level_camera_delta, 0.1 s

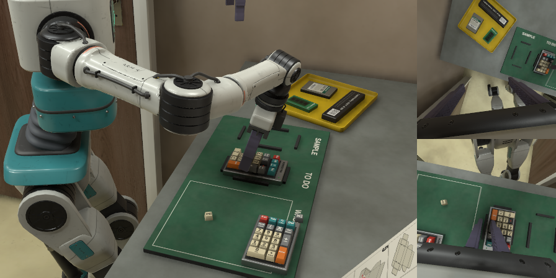R 94 711 1038, -25 97 7, 26 0 97, 24. L 77 480 1460, 0 100 0, 15 0 -99, 128. Base. Camera 1580, 0 53 85, 100 -1 0

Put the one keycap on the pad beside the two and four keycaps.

R469499455500486500500 L500501500
